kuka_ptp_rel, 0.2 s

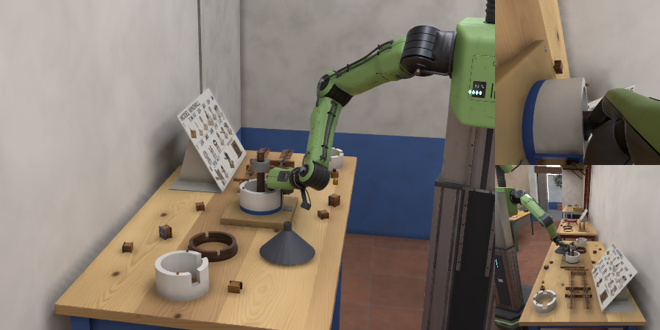R joints -48 54 101 -102 89, 31 -581 884, -73 -29 -62, 22 -96 20, 10, tips 13 30 124, 15 65 125, 7 45 62, -10 43 56. Torso joints 810. Base. Camera 1755 190 1643, -84 -43 -34, -45 89 0

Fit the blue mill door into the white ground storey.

GRIP(9.0)
SET_thumb({thumb_x -2.5, thumb_y -10.4, thumb_z 2.9})
SET_index({index_x -1.4, index_y 9.3, index_z 2.3})
